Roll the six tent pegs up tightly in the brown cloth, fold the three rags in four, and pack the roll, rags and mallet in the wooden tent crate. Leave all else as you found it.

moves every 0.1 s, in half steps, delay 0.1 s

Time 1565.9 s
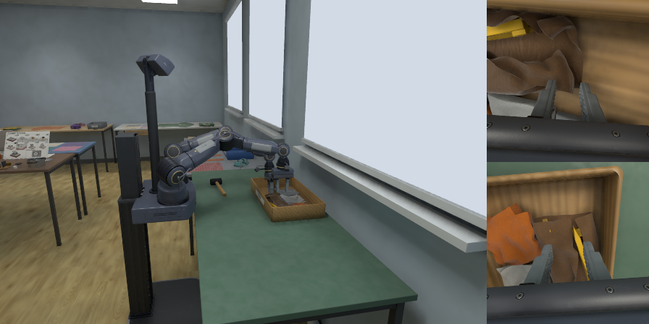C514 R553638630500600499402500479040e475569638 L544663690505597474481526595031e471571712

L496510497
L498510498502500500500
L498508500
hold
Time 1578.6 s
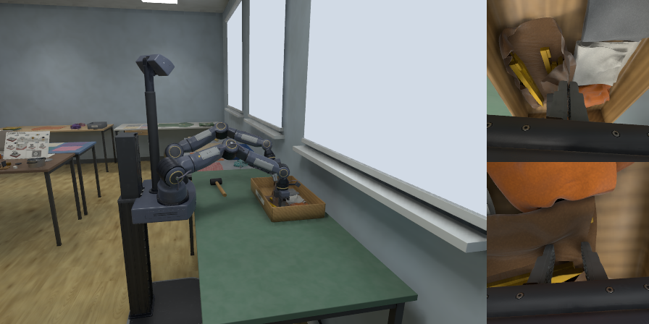C514 R554668634500600501520500402035e481580636 L551641685522589460597485520002e464568725

R496504497500500502495
hold
hold
hold
hold
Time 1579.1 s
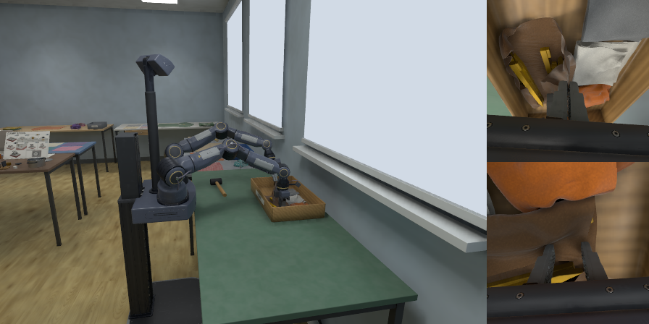C514 R554668634500600500520500402030e482580636 L551641685522589460597485520002e464568725

hold
R498506500502500500496
hold
R496504499
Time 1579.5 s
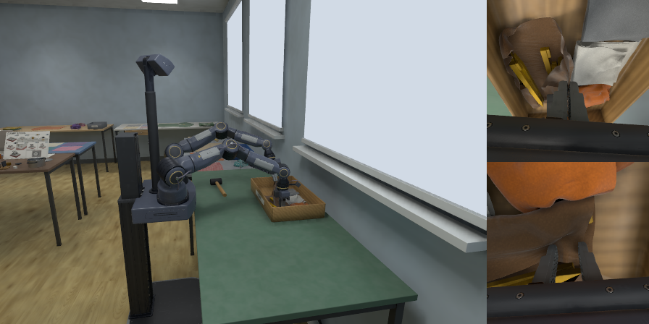C514 R554668634500600500520500402027e482580635 L551641685522589460597485520002e464568725

hold
R496504499500500500496
hold
hold
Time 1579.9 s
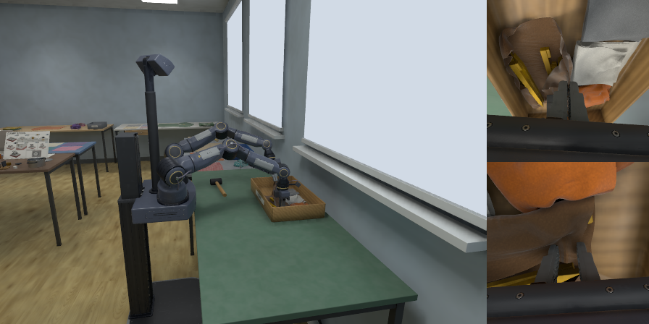C514 R554668634500600500520500402023e481580636 L551641685522589460597485520002e464568725

hold
R496504499500500500496
hold
R498504500
hold
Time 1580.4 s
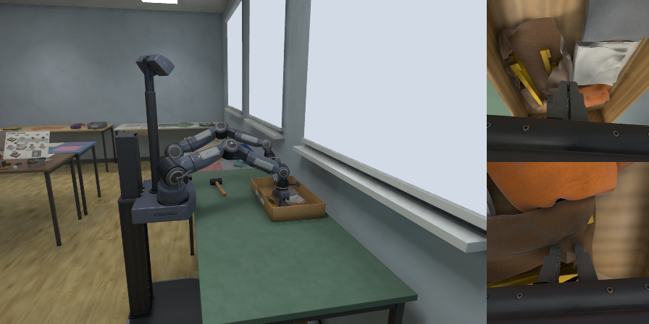C514 R554668634500600500520500402019e481580636 L551641685522589460597485520002e464568725

R496504499502500500495
hold
R496506499
hold
R496504499500500500496
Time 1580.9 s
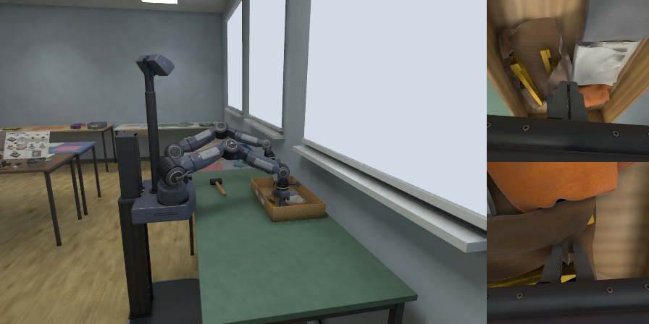C514 R554668634500600501520501402015e481580636 L551641685522589460597485520002e464568725

hold
hold
hold
R496504499500500502497
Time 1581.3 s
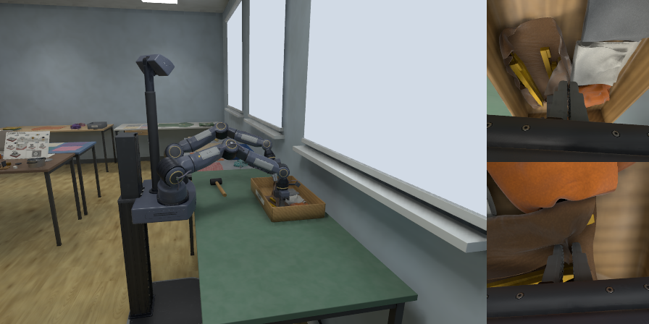C514 R554668634500600501520500402011e481580636 L551641685522589460597485520002e464568725

hold
hold
hold
R498506500500500500497
hold
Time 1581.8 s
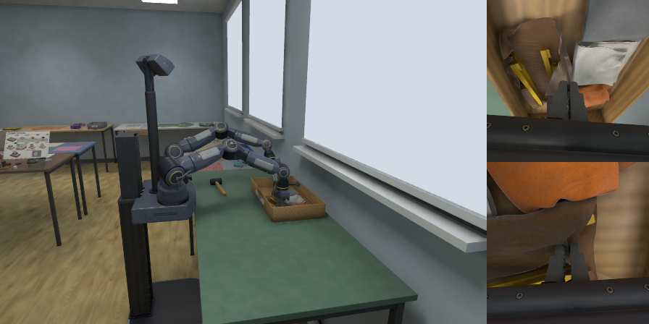C514 R554668634500600500520500402007e481580636 L551641685522589460597485520002e464568725

R496504497
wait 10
R496506497
hold
R496504497
hold
hold
hold
hold
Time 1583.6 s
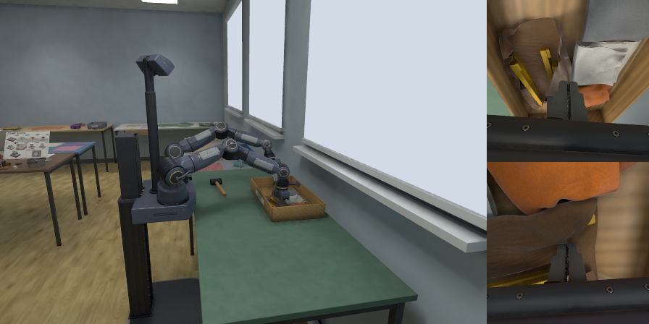C514 R554668635500600500520500402002e481580636 L551641685522589460597485520002e464568725

hold
hold
R496506497
hold
R496504497
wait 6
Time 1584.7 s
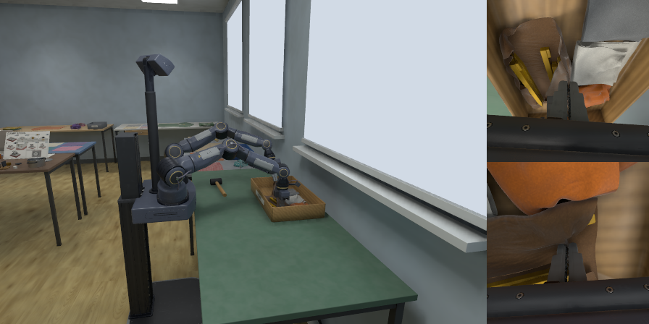C514 R554668635500600500520500402002e481580636 L551641685522589460597485520002e464568725

R496506497
hold
R496504497
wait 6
R496506497
hold
R496504497
hold
hold
hold
hold
hold
R496506497
hold
R496504497
hold
hold
hold
R496506499
hold
R496504499
hold
hold
hold
R498486500
R500476500500502500500
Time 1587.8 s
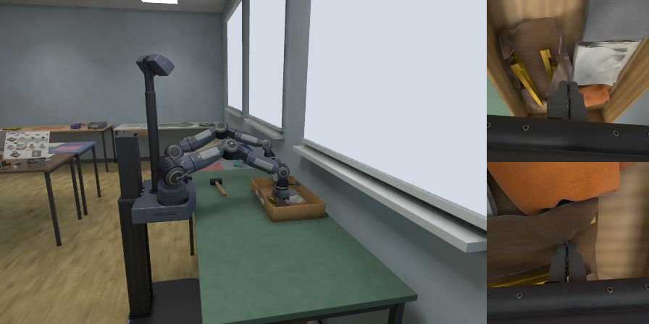C514 R554668635500600500520500402002e481580636 L551641685522589460597485520002e464568725

R502468498500506498500
R500468498500510498500
R500472498502522498500
R503478496502532498500
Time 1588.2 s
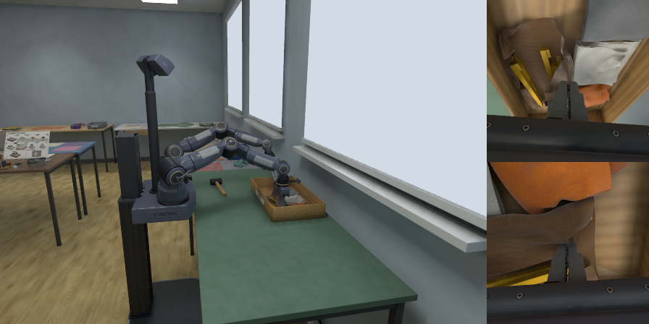C514 R555663635501600500516500401002e480577636 L551641685522589460597485520002e463568725

R505480497502536498500
R504480499500536498500
R502480498500538498500
R503480496502538498500
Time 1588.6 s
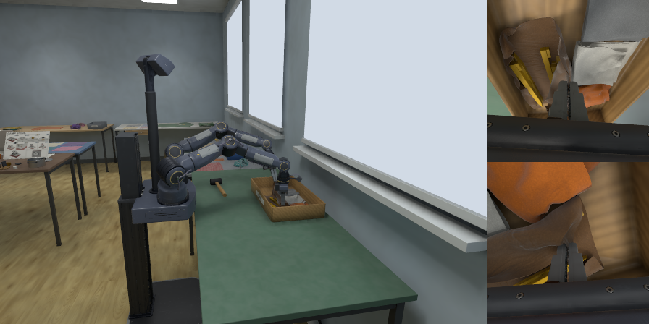C514 R556659635502600501491501400002e480576636 L551641685522589460597485520002e463568725

R503480496502538498500
R505480497501538496500
R504480499501538496500
R503482496502536498500
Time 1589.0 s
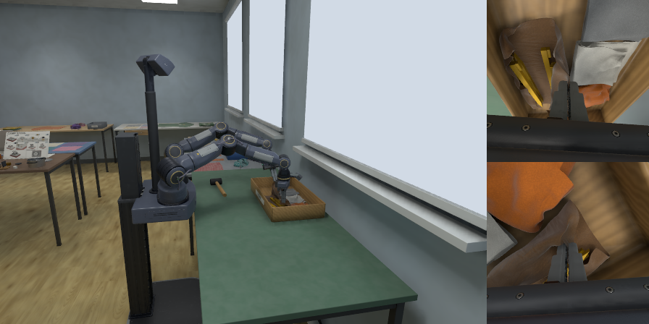C514 R557655634504600501464503407002e479574637 L551641685522589460597485520002e463568725

R503484496504536499500
R505486497505536497500
R504488499505538495500
R504488499503538496500
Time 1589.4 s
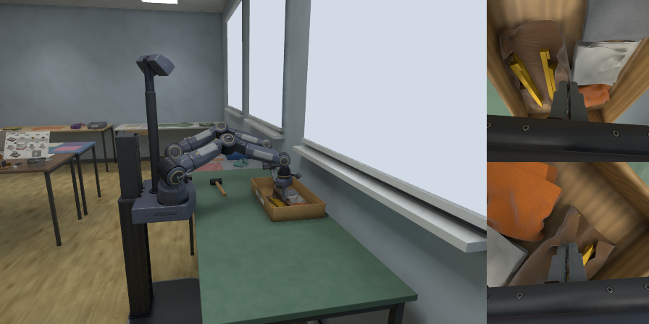C514 R558651634506600503440506420002e478573637 L551641685522589460597485520002e463568725

R504488499505538497500
R502488498505536497500
R503486496505536497500
R503486496505538497500
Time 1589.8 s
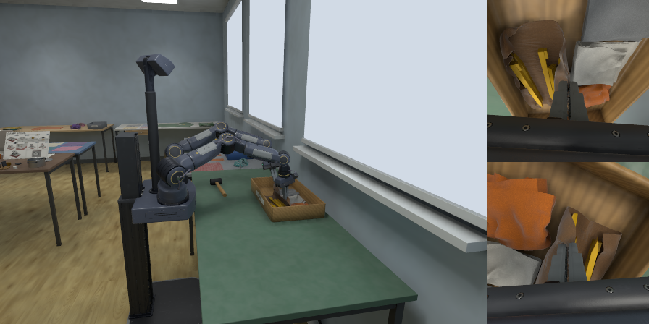C514 R560649634510599503421510440002e477572638 L551641685522589460597485520002e463568725

R505488497505536497500
R504488499505536497500
R504488499505536497500
R503488496503534496500
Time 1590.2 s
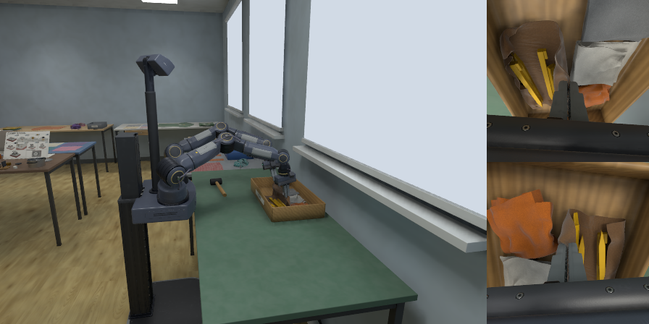C514 R561647634513599504407513464002e477572639 L551641685522589460597485520002e463568725

R500492498502522498500
hold
R498498498
hold
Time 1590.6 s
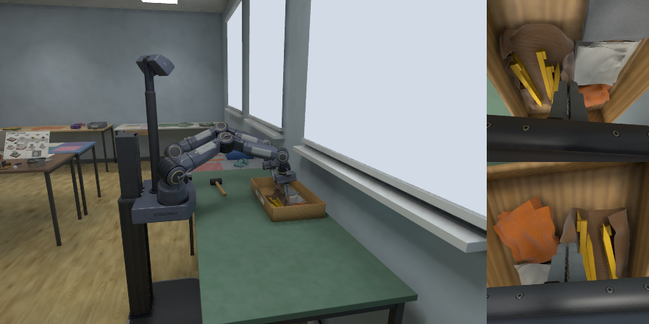C514 R561645634514599503403515481002e476572639 L551641685522589460597485520002e463568725

hold
R498498498
hold
R498498498500500498497
R498492498 L498492498
R498482498504500499500 L498484498500500498500
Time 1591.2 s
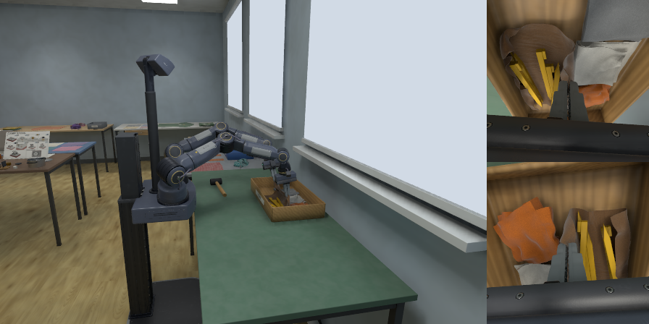C514 R562645634515599503403515480002e476572639 L551641685522589460597485520002e463568725

R500474498506500499500 L500478498
R500474498506498499500 L500478498500500498500
R500474498506498499500 L500478498500500498500
R499474496506498499500 L500476500
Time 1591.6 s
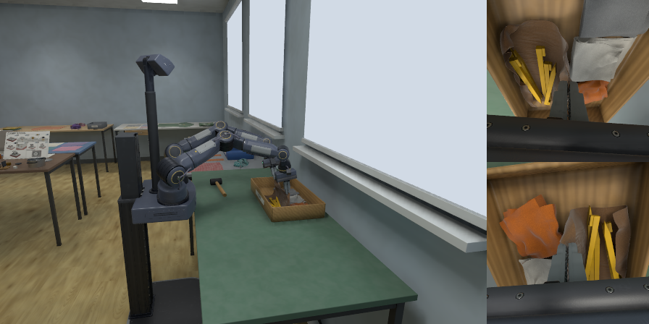C514 R562641634516599507403517480002e476569638 L551637685523589460597484520002e463566725

R499474496506500499500 L498476500501502496500
R500474498506500499500 L498476498
R500472498508498499500 L498478498500500498500
R500472498508498499500 L500478498500500498500
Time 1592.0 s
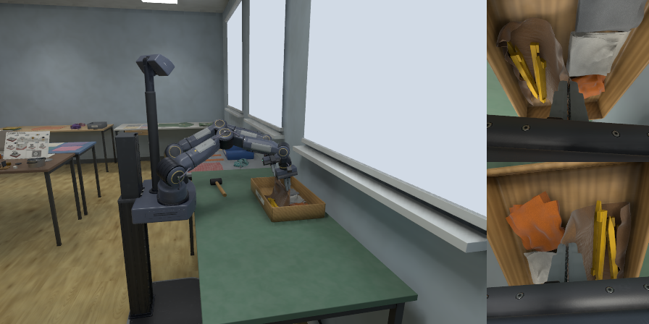C514 R562636633516598511404518480002e476565636 L551633686525588460596482520002e462564725

R498472498509498498500 L500478500503500496500
R498474500511498498500 L498476500
R498472500511498498500 L498476500501500496500
R500472498509498498500 L498478498
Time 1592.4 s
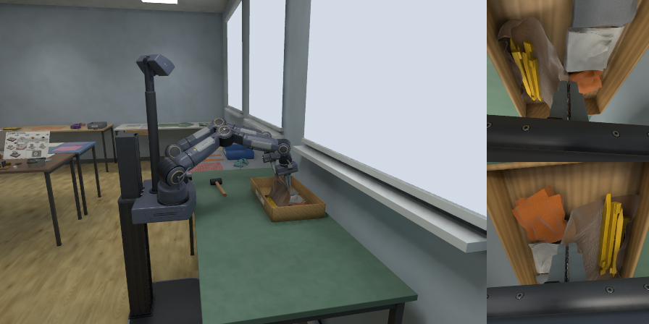C514 R562630633516597518404520480002e476561633 L552628686526588461596480520002e461561725

R500472498509498498500 L498478500501500496500
R498472498511498498500 L498476500
R498474500510498500500 L498476498501500496500
R498472498510498500500 L498478498
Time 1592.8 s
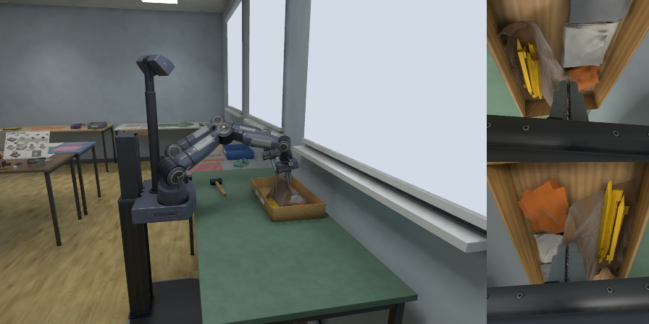C514 R563625633517595525405523480002e475558630 L552624686528588461596478520002e459559725

R498472498509498498500 L500478500501500496500
R498472498509498498500 L498476500
R498478500508500499500 L498482498500500498500
L498492498
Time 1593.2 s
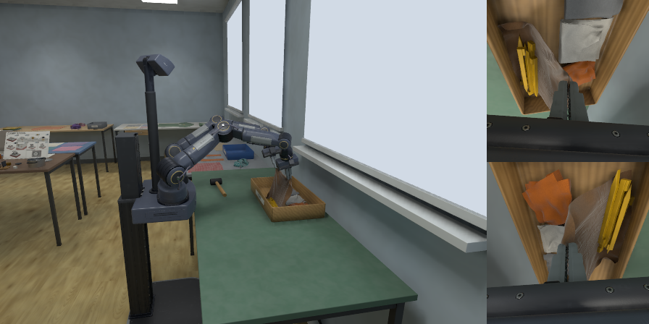C514 R563619633518593532405525480002e475554627 L552619686530587462595476520002e458556725

hold
hold
hold
hold
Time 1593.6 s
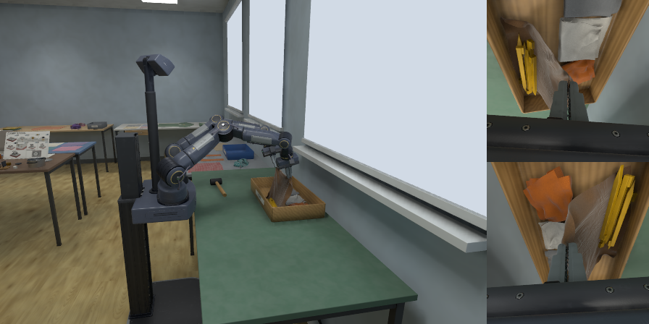C514 R563618633517592534405525481002e476554627 L552618686530587462595476520002e458556725

hold
R496498501
hold
hold
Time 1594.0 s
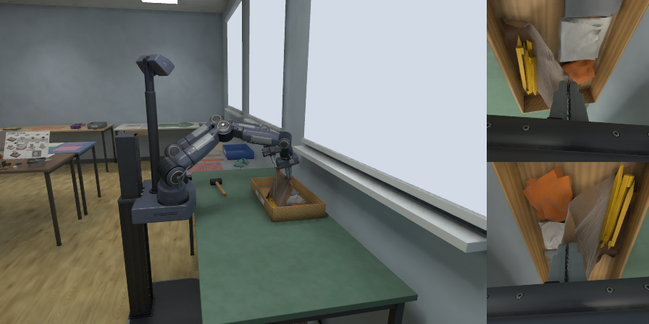C514 R563618633517593534405525481002e475554627 L552618686530587462595475520002e458556725

hold
hold
hold
R512506500501500492500 L512506502503500492500
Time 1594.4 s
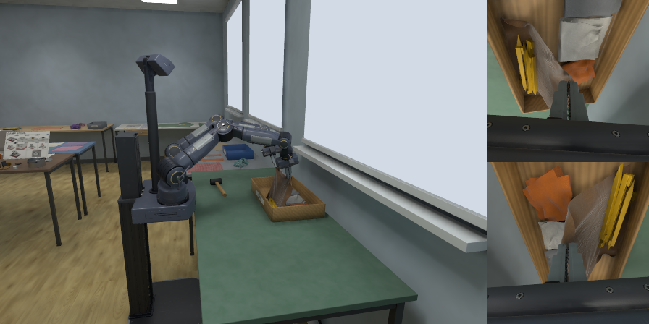C514 R563618634517593534405525481002e475554627 L552618686530587462595475520002e458556725

R528514503503500484500 L526512505507500485500
R534518504503500482500 L531518506507498483500
R533516506503500482500 L533518506506498481500
R531516506503500482500 L531516506506500481500
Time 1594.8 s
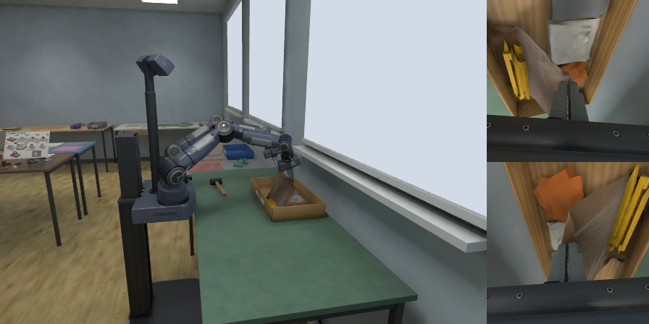C514 R568621634525590535408533481002e476555627 L557621687538586465592467519002e459557724

R532516504504500480500 L531516508507500483500
R532518504504500480500 L529518507507498483500
R530520503504500478500 L530520505510496479500
R528522505504502478500 L528520505510496479500
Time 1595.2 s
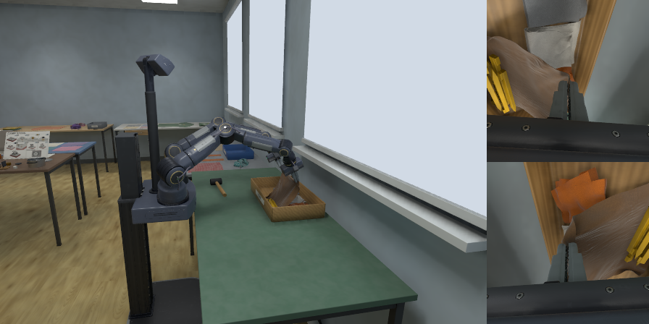C514 R575625636537585537413545482002e478558627 L564625688549582469587455518002e460560724

R528522505502502478500 L528520505510496479500
R530522505502502478500 L530522505510496479500
R528520505502502478500 L528522505510496481500
R524518504503500482500 L524520504509496483500
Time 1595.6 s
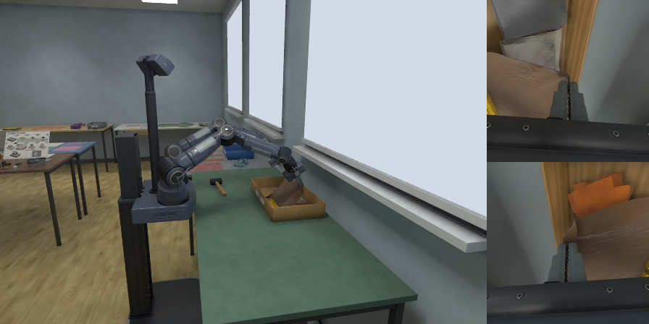C514 R582630637550578539421559483002e479560628 L571630689561575476579441517002e462561722

R520516504503502484500 L519516506507496483500
R520516504501502484500 L520516504507496485500
R518514503501502482500 L517516505507496485500
R518514503501502482500 L518516503507496485500
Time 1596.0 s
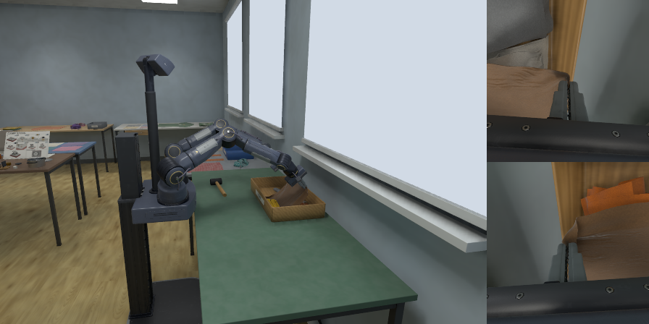C514 R587634638559571539429568485002e480563628 L576634691570569482571431515002e464562719

R518514503501502486500 L518514503506498487500
R516510501500502490500 L516508503506498491500
R514502501501502492500 L512502502503498494500
R510498502501502494500 L512498502503498494500
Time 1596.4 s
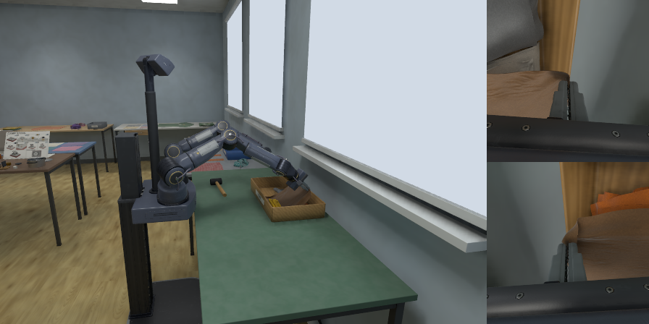C514 R591638639566564539436575486002e482565627 L580638691576563486565425513002e467564714

R512498502 L512498502
R512498502499502496500 L512498502503498496500
R512500502 L511500504503498496500
R512498502501502494500 L510498502501498494500
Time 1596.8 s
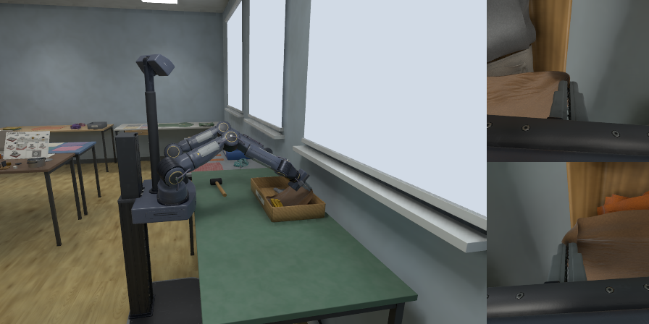C514 R594638640569562538438577487002e483567627 L583638692578561488562423513002e468565712

R512498500501502494500 L512498502501498494500
R512498502499502496500 L512498502503498496500
R512498502499502496500 L512500502503498496500
R512500502 L512498502503498496500
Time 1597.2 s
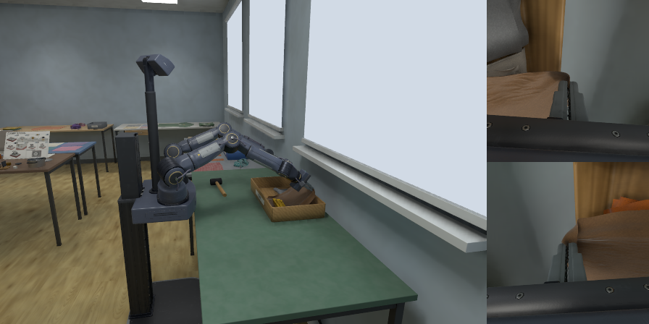C514 R597638640571560537440579487002e484569626 L586638693580559489560421512002e470567710

R510500502501502494500 L510498502503498496500
R510498502 L512498502503498496500
R510498500499502496500 L510500502503498496500
R506498499
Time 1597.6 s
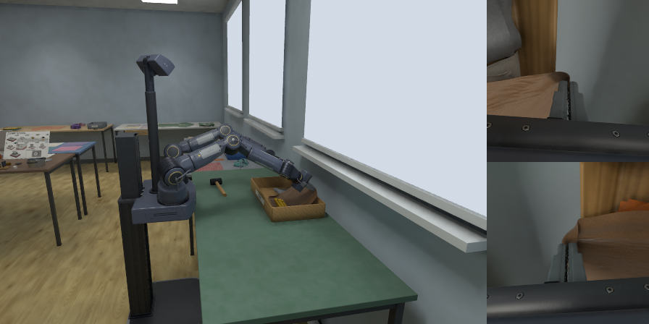C514 R600638641573558536442581488002e485572626 L589638693582557491558419512002e471569708

R500498500500500498500
hold
hold
hold
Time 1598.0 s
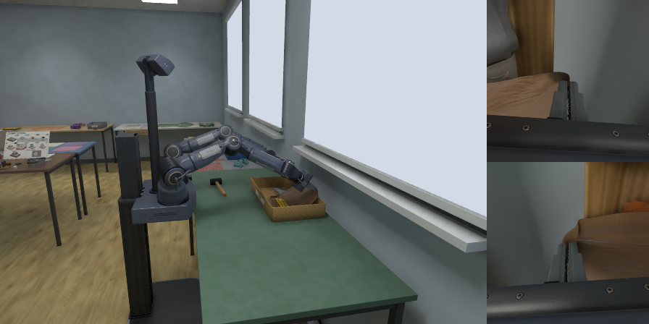C514 R601638641574557536443581488002e485572626 L590638693582556492557419511002e472570708

R485486495501498508500 L484486497497502508500
R469474492501496516500 L469474494493504515500
R459466490500496520500 L461466493490504519500
R459470490500496522500 L459468490490506521500
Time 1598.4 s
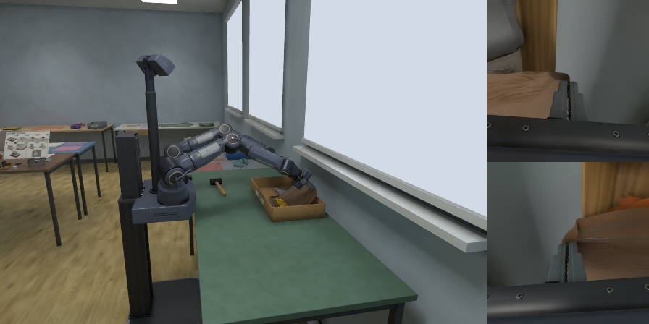C514 R597635640569562537437577487002e484569626 L586635693578562489563423513002e470568711

R463472491500494522500 L463470491490506521500
R463472491500494522500 L465470492490504519500
R463470491500496522500 L463472489490504519500
R463474493500498520500 L463474491490506519500
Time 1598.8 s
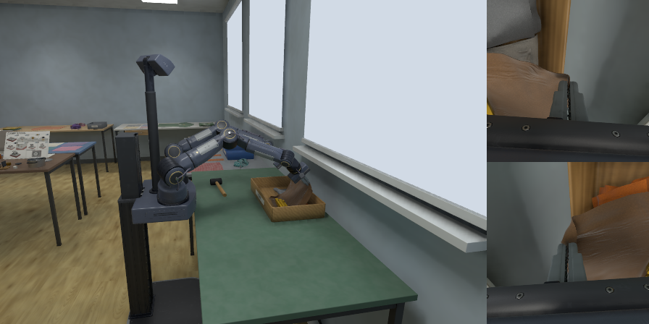C514 R589629639556572540426566485002e482563626 L579629691568571482573434516002e466564718

R465476494498498520500 L463476491490506519500
R465478492498498520500 L465476494490504519500
R465476492498498520500 L465476492490504519500
R465476492500498520500 L465476492490504519500
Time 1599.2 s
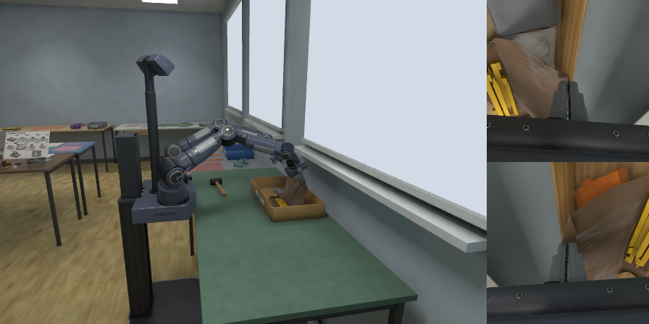C514 R582624637545580540417554483002e480560625 L571624690557578474582446518002e463561721

R467476492500496520500 L467476492490504519500
R469478492503496519500 L469476492493502517500
R469476492503498519500 L467476492493502517500
R467476492503498519500 L467476492493502517500
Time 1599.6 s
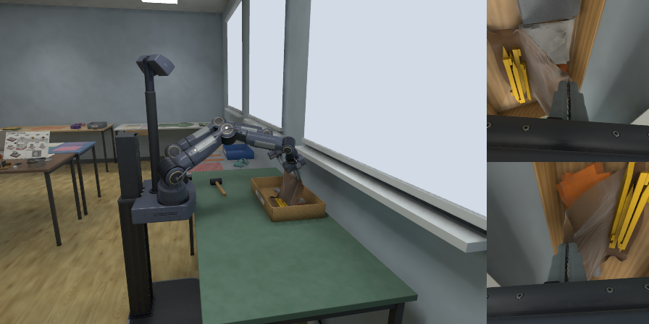C514 R575619636532585541411542482002e480557623 L565619688546583468589458519002e461560722

R467476494503496519500 L467476494493502517500
R469478492503496517500 L469478492493502515500
R480484496502498511500 L481486494494500509500
L492494497497500504500
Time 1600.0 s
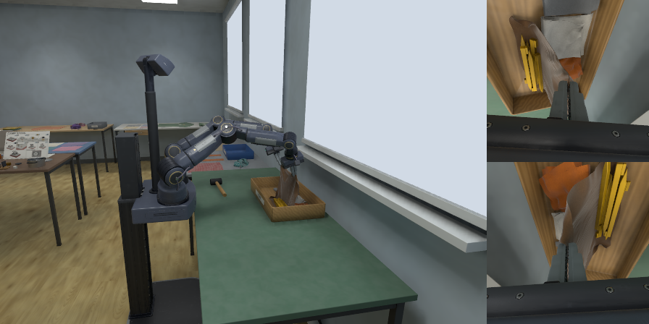C514 R569615635520588543407530481002e480555620 L558615687536586463593469519002e460558722

hold
hold
R496498497 L496498499
hold
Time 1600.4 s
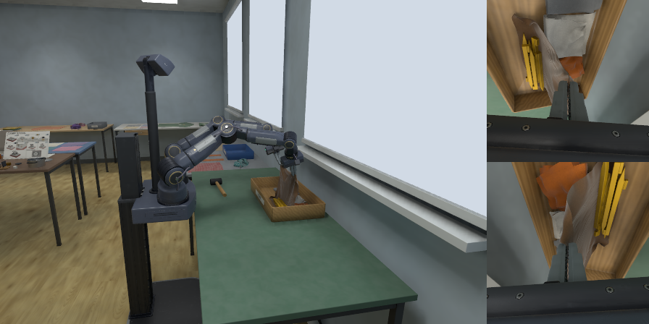C514 R569615635519588543406530481002e480555620 L558615687535586462593470520002e460558722

hold
hold
hold
hold
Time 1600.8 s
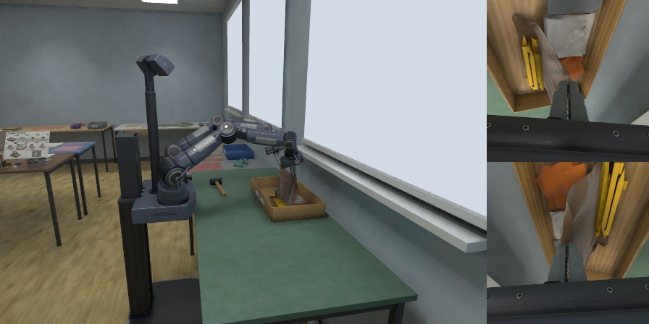C514 R569615635519588543406530481002e480555620 L558614687535586463593470520002e460558722

hold
hold
hold
hold
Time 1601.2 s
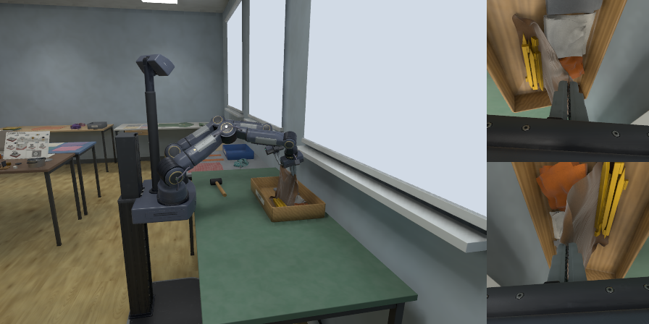C514 R569615635519588543406530481002e480555620 L558614687535586463593470520002e460558722

hold
hold
hold
hold
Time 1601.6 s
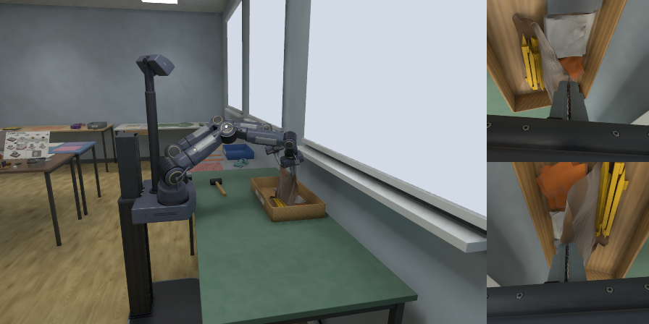C514 R569615635519588543406530481002e480555620 L558614687535586463593470520002e460558722

hold
hold
R498492500 L498492500
R498488500502500498500 L498486500500500498500
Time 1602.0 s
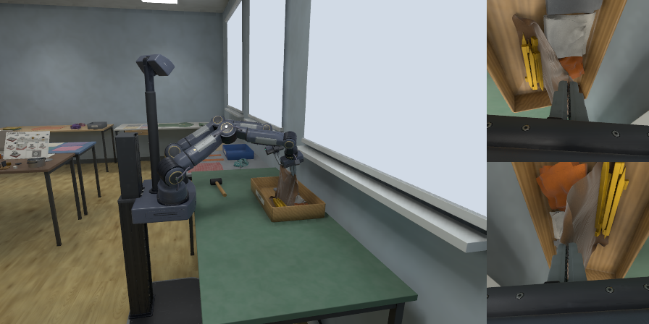C514 R569615635519588543406530481002e480555620 L558614687535586463593470520002e460558722

R496484499 L498484498
R496484499502500498500 L496484497500500498500
R498482500 L496484499501500496500
R498484498503498496500 L498484500
